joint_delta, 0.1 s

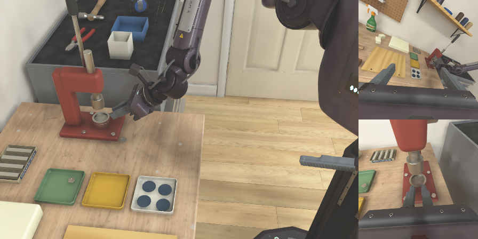R joints 20 102 -79 116 17 -51 -61, 369 -580 71, 56 -60 -57, -73 -68 0, 15. L joints 6 18 10 144 -84 -12 -86, 388 32 330, 43 -86 -27, -74 -51 44, 110. Torso joints 823. Camera 714 154 766, -46 -58 -68, -78 63 0

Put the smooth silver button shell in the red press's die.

R495493499503520490486500
